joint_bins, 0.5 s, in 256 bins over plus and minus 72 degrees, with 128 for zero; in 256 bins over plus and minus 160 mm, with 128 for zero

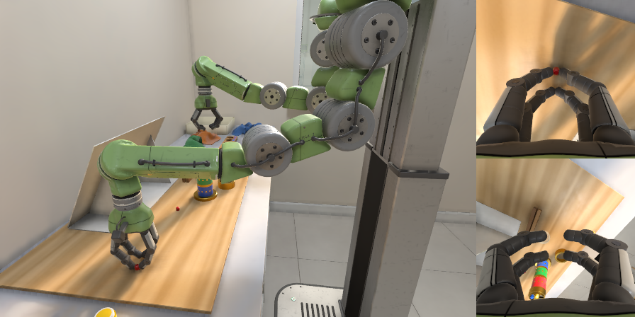R joints 10 3 80 33 68 -157 -150, 545 -278 1000, 0 0 -100, -88 -47 0, 22, tips 18 -19 130, 18 19 130, -18 19 130, -18 -19 131. L joints 14 8 52 34 141 117 -42, 562 321 825, 0 0 -100, 98 20 0, 7, tips 18 12 147, 18 -11 147, -18 -7 146, -18 6 146. Torso joints 719. Base. Camera 238 777 1260, 15 -93 -34, -99 -16 -2

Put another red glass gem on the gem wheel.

128 128 128 128 128 128 128 45 128 128 128 128 128 128 128 128 128 128 128 128 128 127 132 128 126 132 126 0 128 128 128 128 128 128 128 128 128 128 128 128 128 128 128 128
